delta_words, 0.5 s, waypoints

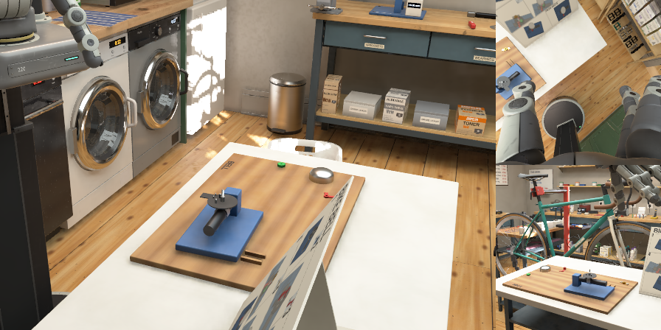R -304 216 837, 9 90 -43, -86 -14 -48, 152, tips 0 -93 176, 30 123 159, 0 90 178, -30 123 159. Camera 1478, 2 42 91, 100 -4 0

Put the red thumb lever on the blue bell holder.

R right 44 down 5 away 8 tipaway 1 ccw 4 close 25t500517500i500502498m500482500r500502498
